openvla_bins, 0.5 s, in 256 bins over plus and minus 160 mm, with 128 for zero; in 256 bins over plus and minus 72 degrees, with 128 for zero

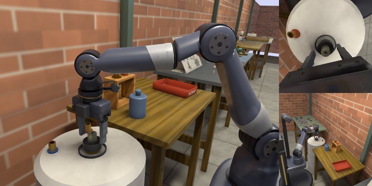R -145 129 650, -4 94 34, 86 21 -47, 74. Base. Camera 402, 5 -94 -34

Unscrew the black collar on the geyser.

127 145 135 128 128 128 171 128 128 128
